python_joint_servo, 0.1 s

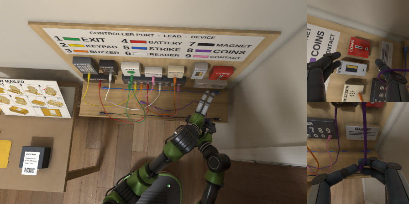R joints 13 -12 120 47 -69 49, 561 -245 175, 85 -12 -51, -3 -98 17, 1, tips 0 -8 126, 12 8 130, -12 11 131. L joints -44 24 96 -6 -78 22, 625 -239 328, 88 -45 -14, -20 -9 -98, 83, tips 0 52 149, 12 -48 146, -12 -48 146. Torso joints 691. Base. Camera 394 -37 1268, 22 3 -98, 5 -100 -2
right.servo_j([0.228, -0.218, 2.086, 0.817, -1.203, 0.859])
right.gripper.move(0.001)
right.move_thumb(0.000, -0.008, 0.126)
right.move_index(0.012, 0.008, 0.130)
right.move_middle(-0.012, 0.011, 0.131)
left.servo_j([-0.774, 0.426, 1.678, -0.099, -1.358, 0.379])
left.gripper.move(0.083)
left.move_thumb(0.000, 0.052, 0.149)
left.move_index(0.012, -0.048, 0.146)
left.move_middle(-0.012, -0.048, 0.146)
torso.move(0.691)
base.move(0.000, 0.000, 0.000)

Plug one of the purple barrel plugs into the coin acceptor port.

right.servo_j([0.228, -0.218, 2.086, 0.818, -1.203, 0.858])
right.gripper.move(0.000)
right.move_thumb(0.000, -0.001, 0.123)
right.move_index(0.012, 0.002, 0.126)
right.move_middle(-0.012, 0.002, 0.126)
left.gripper.move(0.080)
left.move_thumb(0.000, 0.049, 0.147)
